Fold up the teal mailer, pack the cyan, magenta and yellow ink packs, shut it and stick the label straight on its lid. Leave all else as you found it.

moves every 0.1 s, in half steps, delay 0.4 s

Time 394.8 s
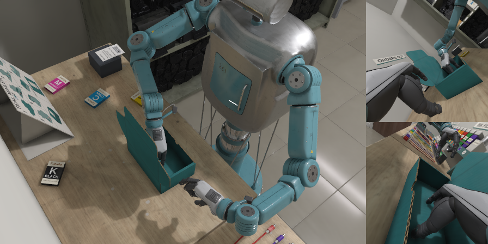C551 R494788441500600499519499402052t514499625i515588628m506545563e471731534 L520763388447577536563564455048t515496624i515410625m506457574e611749404

L452502525500502500500e472496503
L489502538498508499500e508506506
L529502543498512499500
L543504551500518500500
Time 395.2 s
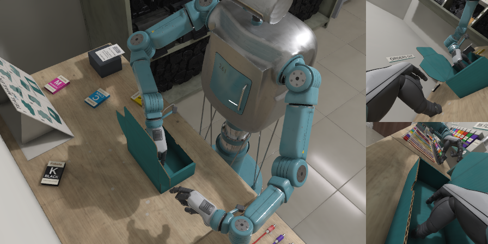C551 R494788441500600499519499402052t514499625i515588628m506545563e471731534 L511763382439570537560571463048t515496624i515410625m506457574e601748404

L534502557500522500500
L509500562501518498500
L484502564501512498500
L465502556i501498501
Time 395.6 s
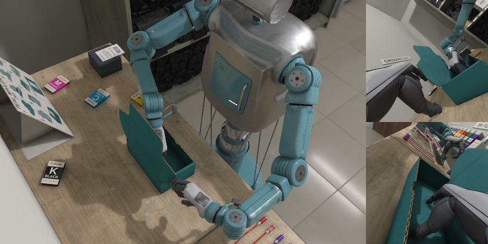C551 R494788441500600499519499402052t514499625i515587628m506545563e471731534 L511763391442571540558570459048t515496624i515411625m506457574e602749405

L461502537i501497501
L488502507
L522502478
L544502460500498500500
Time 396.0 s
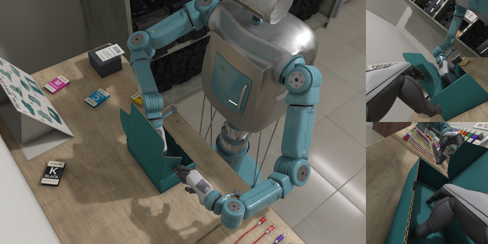C551 R494788441500600499519499402052t514499625i515587628m506545563e471731534 L513763404447571547553570453047t515496624i515412625m506457574e605753408

L551502452500496500500i500498499
L556502446500494500500e541486486
L553502446500492500500i500500499e541486486
L532502463500494500500i500501500
